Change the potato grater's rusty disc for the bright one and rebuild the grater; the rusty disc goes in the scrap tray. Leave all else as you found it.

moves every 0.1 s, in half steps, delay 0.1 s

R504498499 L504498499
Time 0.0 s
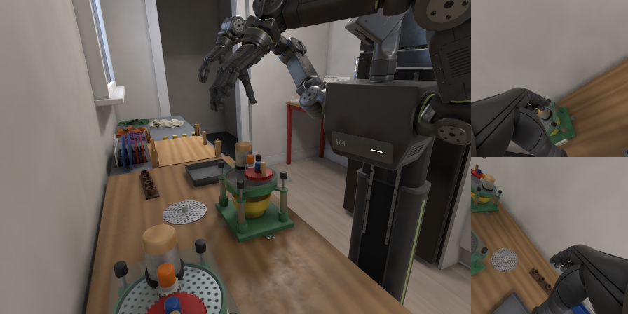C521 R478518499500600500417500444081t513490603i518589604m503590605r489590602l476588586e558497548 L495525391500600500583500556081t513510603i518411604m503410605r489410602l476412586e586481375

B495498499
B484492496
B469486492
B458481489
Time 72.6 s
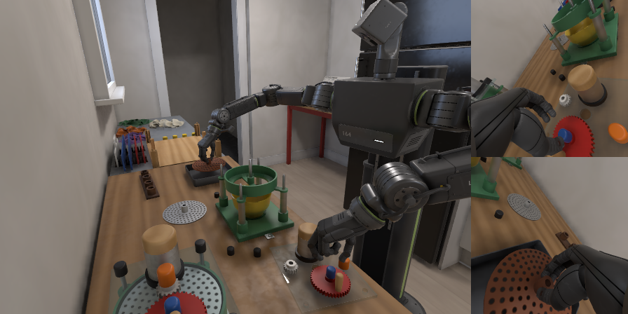C521 R462605523500600501428500431013t514526604i520551605m505552605r491536547l482535543e541544575 L542602361500600500596500471030t512482604i520439605m505439605r492466555l482467550e635536345

R506554505
R503554503
R502546501
R502536501t500514495i499492497m500493497
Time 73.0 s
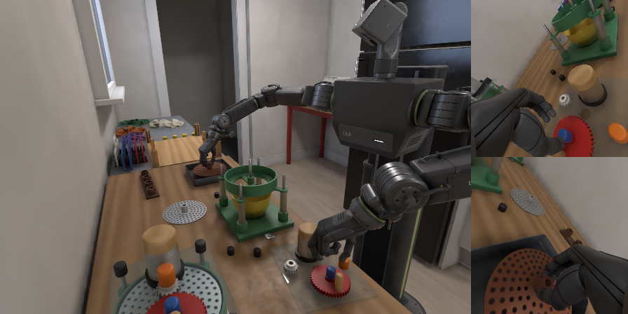C521 R462612523500600501428500430013t513526604i520551605m505552605r491536547l482535543e540544574 L542602361500600500596500471030t512482604i520439605m505439605r492466555l482467550e635536345

R502520499t500505499i500497499m500498499
R504510501t500499500i500501500m500501500
Ri499502500m500501500
R502500499t501499500i499502500m500502500
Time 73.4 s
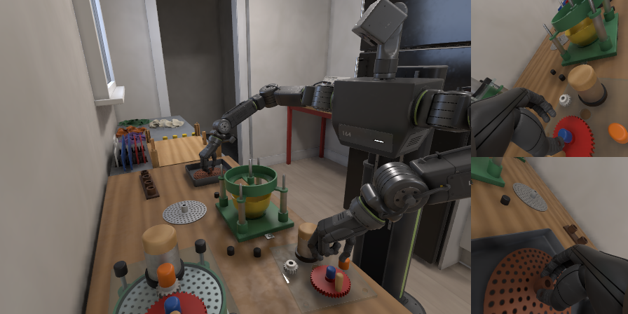C521 R462617523500600501428500430016t513524604i521552605m506553605r491536547l482535543e538544573 L542602361500600500596500471030t512482604i520439605m505439605r492466555l482467550e635536345

R502500499t500498500i500502500m500502500
Rt500495500i500507500m500506500r500499501l500500501
Rt500493500i500508500m500507500r500500503l501498502
Rt500496500m500505500r500499504l500498504
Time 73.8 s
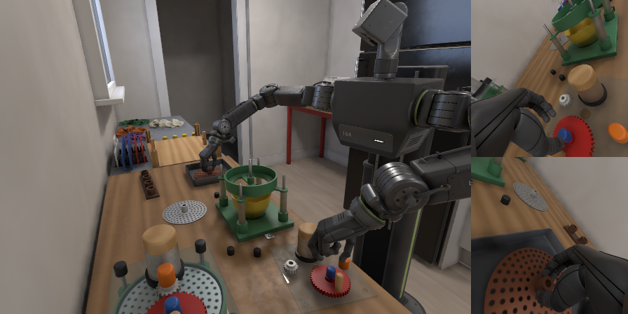C521 R462617523500600501428500431022t513522604i520556605m506557605r491536547l482535543e538544573 L542602361500600500596500471030t512482604i520439605m505439605r492466555l482467550e635536345

Rr500499502l500499503
R502484499r500498503
R502462499r500499503l500500501
R499438484r500499503l500500501
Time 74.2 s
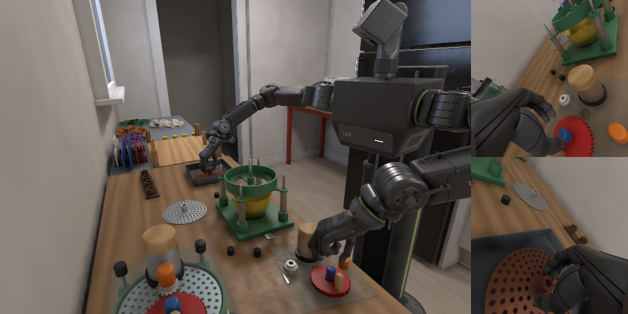C521 R462617523500600501428500431032t513517604i520562605m506562605r492534551l482533547e538544573 L542602361500600500596500471030t512482604i520439605m505439605r492466555l482467550e635536345

R496422457500496500500l500500501
R490428424500492500500r500500502l501500501
R484452396500490500500l501500501
R480480379500488500500l501500501
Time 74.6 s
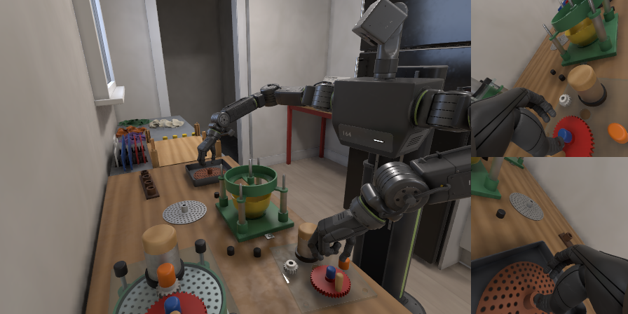C521 R461607518499600501429500429032t513517604i520562605m506562605r492533554l482533548e538543572 L542602361500600500596500471030t512482604i520439605m505439605r492466555l482467550e635536345

R478500371500488500500l500500501
R477506367498488501500l500500502
R479510366498488501500
R479510366498486501500
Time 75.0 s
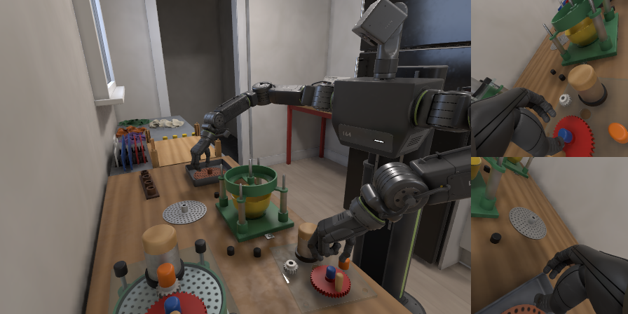C521 R457605498500600501434501425032t513517604i520562605m506562605r492534555l482533549e527540562 L542602361500600500596500471030t512482604i520439605m505439605r492466555l482467550e635536345

R479512366501486502500
R479510366501486502500
R479510366499488502500
R479510366498488501500
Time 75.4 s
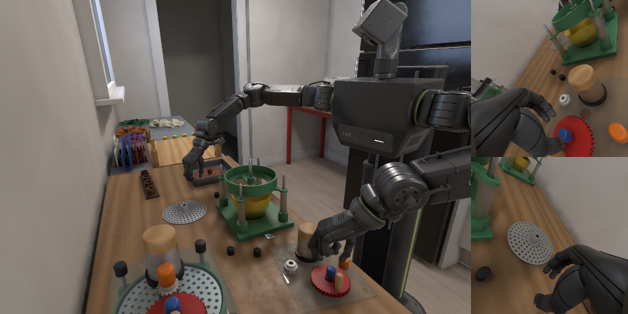C521 R453607477500600501440501420032t513517604i520562605m506562605r492534555l482533550e516539546 L542602361500600500596500471030t512482604i520439605m505439605r492466555l482467550e635536345

R479510366498488501500
R480510379500488500500e470518378
R484508398501490502500
R488504426
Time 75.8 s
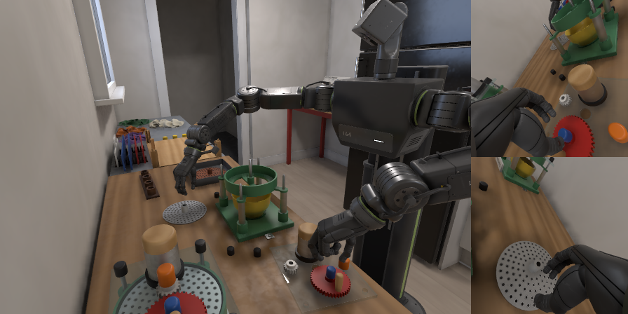C521 R450609455500600501446501416032t513517604i520562605m506562605r492534555l482533550e509542527 L542602361500600500596500471030t512482604i520439605m505439605r492466555l482467550e635536345

R494502460499496502500
hold
hold
hold
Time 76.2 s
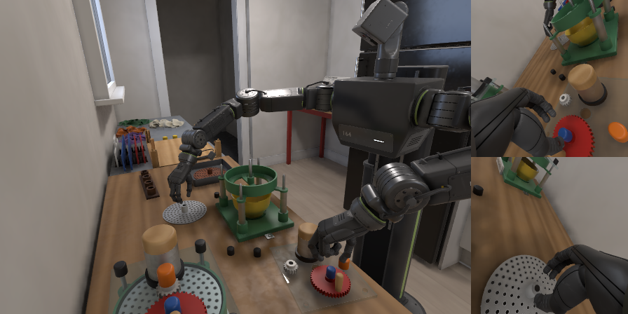C521 R448610446500600501448500414032t513517604i520562605m506562605r492534555l482533550e508543518 L542602360500600500596500471030t512482604i520439605m505439605r492466555l482467550e635536345

hold
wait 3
R501498504
hold
hold
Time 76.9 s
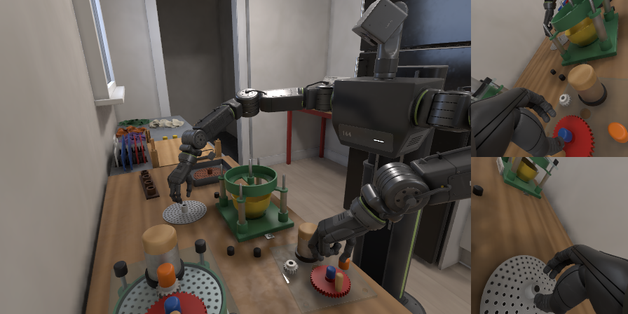C521 R448610446499600500448500414032t513517604i520562605m506562605r492534555l482533550e508544518 L542602361500600500596500471030t512482604i520439605m505439605r492466555l482467550e635536345

hold
hold
R502514501
R502530501
R502540501
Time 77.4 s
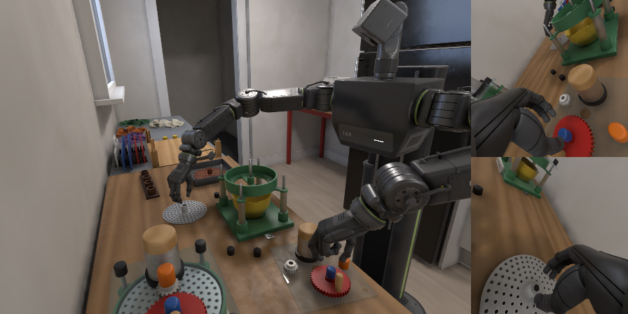C521 R448610446499600500448500414032t513517604i520562605m506562605r492534555l482533550e508544518 L542602361500600500596500471030t512482604i520439605m505439605r492466555l482467550e635536345

R502538501t500502500i500497500m500497500
R502532501t500508500i500491500m500492500
R501524502t499511500i500488500m500488500
R502516501t499510500i500493500m500490500
